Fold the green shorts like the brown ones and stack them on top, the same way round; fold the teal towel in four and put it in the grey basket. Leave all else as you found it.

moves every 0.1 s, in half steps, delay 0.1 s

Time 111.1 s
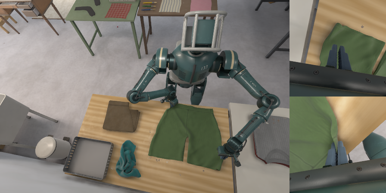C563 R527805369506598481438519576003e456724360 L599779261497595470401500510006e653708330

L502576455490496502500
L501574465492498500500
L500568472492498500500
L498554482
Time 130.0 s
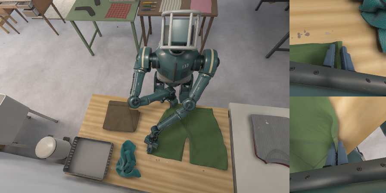C563 R527804369507598481438519576003e455732353 L473807278469577444414503551016e550739345

L503508500501500499497
hold
L500508503503500500495
L500506503
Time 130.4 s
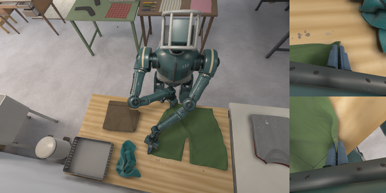C563 R527804369507598481438519576003e455732353 L473807278469577444414503551004e550739345

hold
hold
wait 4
R500496500500498500500 L503494500
R501490499500496500500 L507482501501498499500
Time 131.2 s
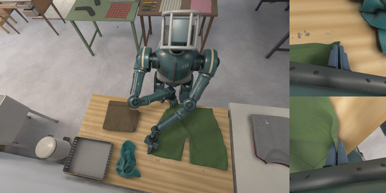C563 R527804369507598481438519576003e455732353 L473807278469577444414503551003e550739345

R501482499501494501500 L511468497
R504476499503490500500 L514456497503498500500
R507474499503488500500 L520446497503496500500
R508472497503490500500 L523442497503496500500
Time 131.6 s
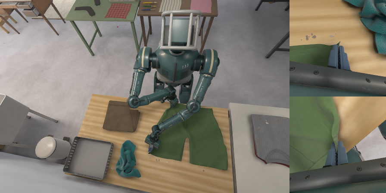C563 R528800369508598483434518573003e455730352 L476799277471578445413502549003e556736341

R508472497503488500500 L525442494503496500500
R508470497503488500500 L527444495503496500500
R510472498503488500500 L528444497503496500500e537470477
R513472498500490500500 L530444495e534468477
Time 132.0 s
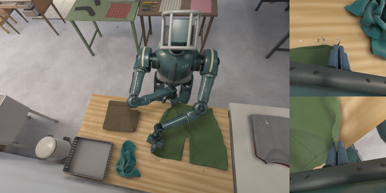C563 R530793368509599485428517567003e456725350 L482786277472579445412501547003e565732335

R513474498500490500500 L531446494501496499500
R513474496503490500500 L535446493
R513474496503490500500 L535448493503496500500
R517474497503490500500 L538450493
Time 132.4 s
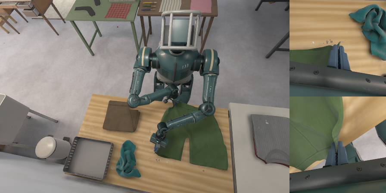C563 R533788367510599487423516562003e457721349 L489774275474579445411501545003e573725331

R517476497501490501500 L540452494503498500500
R518478496500490500500 L541454492503496500500
R518480496501490499500 L545456491e537474491
R520480494503490500500 L548458491501496499500e542474494
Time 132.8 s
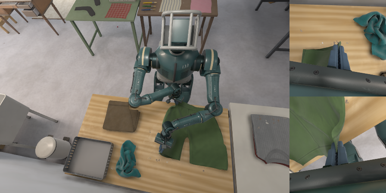C563 R537782367511599489418515556003e460717348 L498763273475580446409500543003e582721328

R521482496503490500500 L549462490e538478495
R523482497501490499500 L551464491503496500500
R521484496500492500500 L554466491
R524484495501492501500 L555470489501496499500
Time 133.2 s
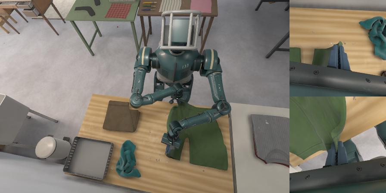C563 R541778366512599491415515550003e463715347 L509755271477581447408500540003e591716327

R525486494503490500500 L556472488
R524488495501490499500 L555474489503498500500
R521490496501492499500 L552476490503496500500
R520490497500494500500 L548480491
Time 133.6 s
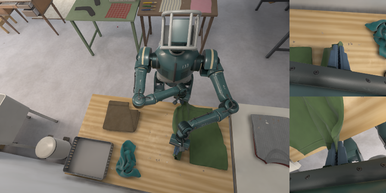C563 R546775364513599493411514544003e467713346 L522749268478582447408500538003e601713328

R514494497500494500500 L537488494
R510496498 L527492495e521488504
L513496498e510490501
L504498499500498500500
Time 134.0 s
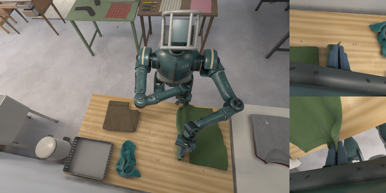C563 R549774364513599494410514542003e470713346 L529746267479582447407500537003e607711329

R500500500
hold
hold
B500503500
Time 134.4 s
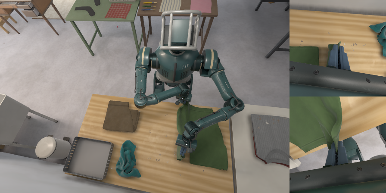C563 R549774364513599494410514542003e470713346 L529746267479582447407500537003e608711329

B500509500
B500517500
R503500500501498501500 L503500500 B500523500
B500528500
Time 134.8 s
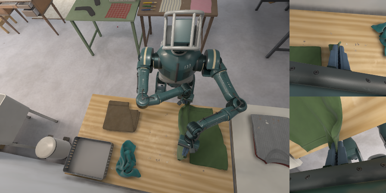C563 R554774363513599494410514541003e474713345 L534746266479582447407500537003e611711329

B500531499
B500533499
B500532500
B500531500
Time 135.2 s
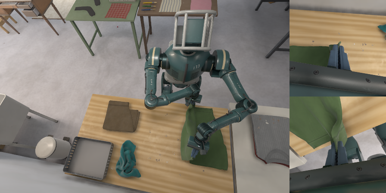C563 R568774361512599494410514541003e487713343 L548746264479582447407500537003e624711326

B500528500
B500523500
B500517500
B500510500
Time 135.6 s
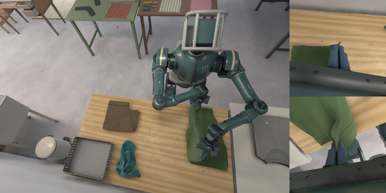C563 R580774359512599494410513541003e500713341 L559746262479582447407500537003e637711324

hold
hold
hold
hold
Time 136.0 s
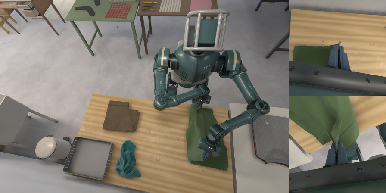C563 R581774359512599494410514541003e502713340 L560746262479582447407500537003e639711324

hold
hold
hold
hold
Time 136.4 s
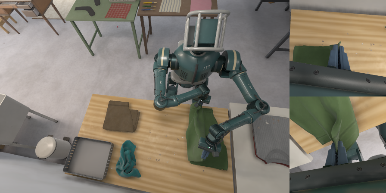C563 R581774359512599494410514541003e502713340 L561746262479582447407500537003e639711324

hold
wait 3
R504502499500498500500 L510502498
R508504500500494500500 L520506497501500501500
R513504498499490501500 L531510494504500504500
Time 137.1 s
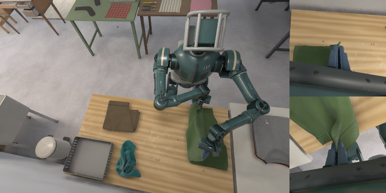C563 R581774358512599494410514541003e502713340 L561746262479582447407500537003e640711324

R517506497497488500500 L538512493503500506500
R520508497497486500500 L544516490503500506500
R521510498497484500500 L548520491504500504500
R523512497497484500500 L549522490506500506500
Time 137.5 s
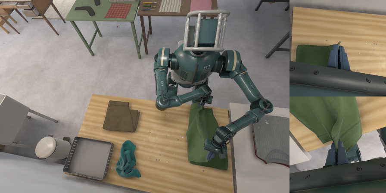C563 R585775358513599494406514532003e506713340 L569749260476583449407496537003e647714326

R523514497497484500500 L549524490506500506500
R523514497496484501500 L549526490504500507500
R523514497496482501500 L547528490503500506500
R523514497497482500500 L545530491504500504500
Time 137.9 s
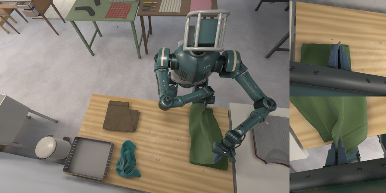C563 R589778357513599493403514522003e511714340 L579754258473583452408492537003e654717330

R520516497497482500500 L544532490506500506500e524506515
R520516497497482500500 L544534490506500508500
R523516497497480500500 L541536490506500508500
R520518497496480501500 L540538491506500506500
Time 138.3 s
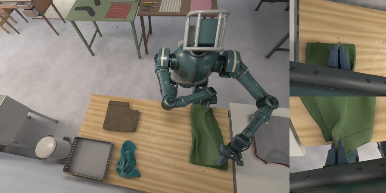C563 R594782356513599492401514507003e515715341 L590762255469584455408485537003e660719334

R518520498496480501500 L537538491506500506500
R518520498497480500500 L534542491504500507500
R518520498496480499500 L532544493504500507500
R517520497496482499500 L532544493504500507500
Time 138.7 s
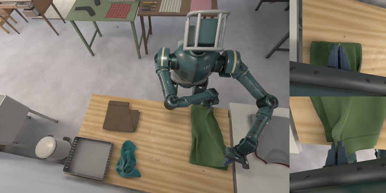C563 R599786356513599492401513491003e520716342 L598771253465584459409479536003e662723336

R517522497496482501500 L531546491506500506500
R516522498496480501500 L527548493506500506500
R514524500497480500500 L525548494506500508500
R514524500497480500500 L523548494506500508500
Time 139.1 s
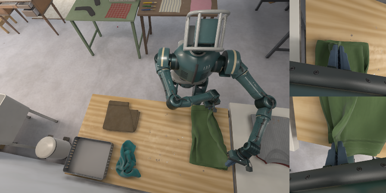C563 R602790355514599490403512478003e524718343 L604780251461584462410474536003e663727338

R513524498496480501500 L520550494506500506500
R510526498496480501500e507526507 L518552496504500507500
R511526500497480500500e500538508 L518552496504500507500
R510524498496482499500e500534508 L514548497506500506500
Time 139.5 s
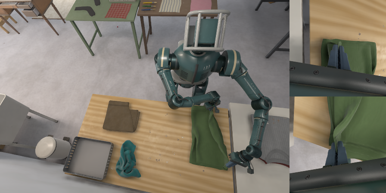C563 R605797355515598490408510461003e527721344 L610792250456583466412467534003e660733338

R507522499494484500500e503528508 L510542496504500504500
R506518500497486500500e501524507 L507534499503500503500
R504512501499490501500e500518506 L504524499501498504500
Re499512504 L504512499
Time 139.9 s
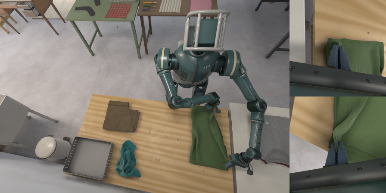C563 R607802355516598489414509450003e527728346 L612802250453582469413463533003e655737337

hold
hold
hold
hold
R501500499 L503500500501502501500
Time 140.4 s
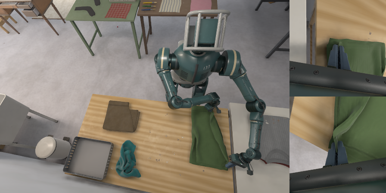C563 R607802355516598489415508449003e527730347 L613803249452582469414462533003e655738337

R501502499 L506500497
R503502497 L510500496501502504500
R504502499 L513500496501504507500
R506500497 L517500494500504508500
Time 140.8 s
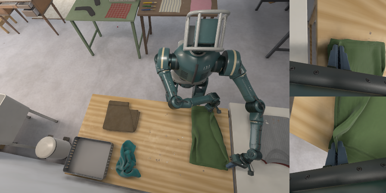C563 R607803354516598489414508449003e527730347 L614803249450582470415460533003e653738337

R506502497 L517500494500504508500
R506502497 L516500496501504507500
R503502497e499514504 L513502496501504507500
R503500497e494520506 L510500496
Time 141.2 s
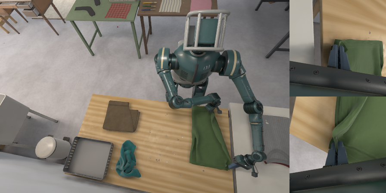C563 R609803354516598489414508449003e528730347 L617804248444579473418455536003e649738335

Re497518506 L508500497500502503500
R501500499
hold
hold
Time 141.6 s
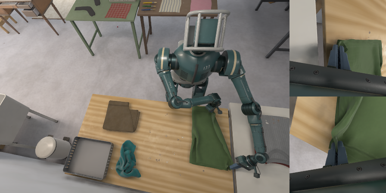C563 R609803353516598489414508449003e527733348 L619804248442577474420452537003e646737333

hold
hold
hold
hold
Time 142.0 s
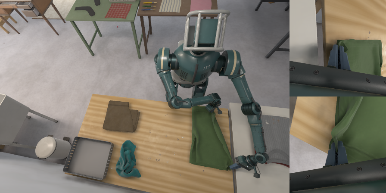C563 R609803353516598489414508449003e527733348 L619804247442577474420452537003e646737333

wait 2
R499496501 L494492500
R496492501501502499500 L487480502499500499500
R492486503501506499500 L482470504499500496500
R489480503503508500500 L476462507497498494500
